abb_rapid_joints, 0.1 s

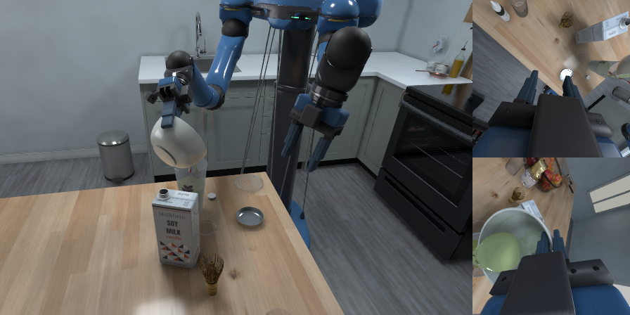R joints -16 51 81 15 -70 -83, 795 48 316, 76 48 -44, 52 -6 85, 11. L joints 17 81 40 14 -111 -19, 756 372 318, 22 -18 -96, -16 -98 14, 52. Torso joints 660. Camera 1295 541 643, -74 -44 -51, -53 85 3
T_ROB_R: MoveAbsJ [-16.2,51.4,81.1,15.0,-69.9,-83.3], vmax, fine, tool0;
T_ROB_R: g_MoveTo 11.2;
T_ROB_L: MoveAbsJ [17.3,80.9,39.9,14.5,-110.9,-19.2], vmax, fine, tool0;
T_ROB_L: g_MoveTo 51.7;
Set_torso [660.0];

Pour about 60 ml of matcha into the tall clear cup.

T_ROB_R: MoveAbsJ [-16.7,49.0,84.7,14.2,-68.0,-84.4], vmax, fine, tool0;
T_ROB_R: g_MoveTo 0.1;
T_ROB_L: MoveAbsJ [17.3,80.7,40.3,14.5,-111.1,-19.1], vmax, fine, tool0;
